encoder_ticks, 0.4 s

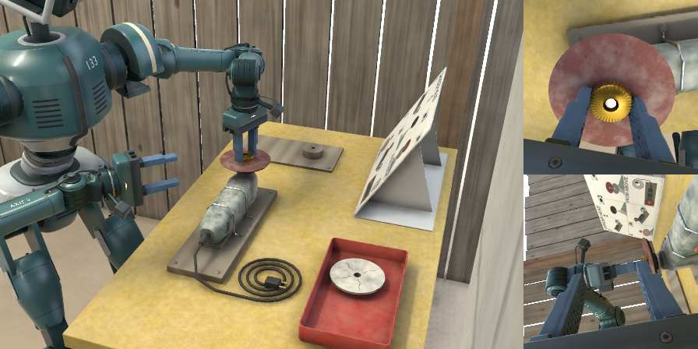R joints 57 41 -85 128 -23 -16 -8, 365 79 198, 34 94 -1, 0 0 -100, 50. L joints 48 72 -39 126 -93 105 53, 346 317 144, 0 0 -100, 8 -100 0, 39. Torso joints 360. Base. Camera 1330 -626 858, -61 62 -49, 71 70 0
2692,2509,1077,3509,1787,1862,1960,50,2591,2871,1606,3487,986,3245,2648,39,360,0,0,2048

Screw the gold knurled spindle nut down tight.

2692,2510,1077,3509,1787,1862,1960,50,2616,2878,1577,3487,991,3231,2052,0,360,0,0,2048
